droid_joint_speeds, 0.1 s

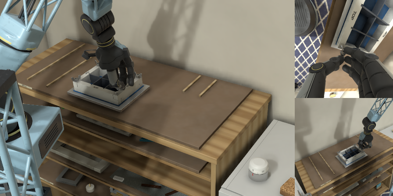R joints 54 33 44 134 -79 26 56, 556 -167 118, 21 -14 -97, 98 2 21, 0, tips 0 -11 175, 30 7 177, 0 11 178, -30 6 176. Torso joints 630. Camera -851 -687 1010, 80 25 -54, 25 -97 -6

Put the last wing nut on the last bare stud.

[-0.14, 0.04, -0.10, 0.05, -0.37, 0.02, 0.36, 1.00, 0.000, 0.000, 0.000, 0.000, 0.000, 0.000, 0.000, 0.000, 0.000, 0.000, 0.000, 0.000, 0.000]
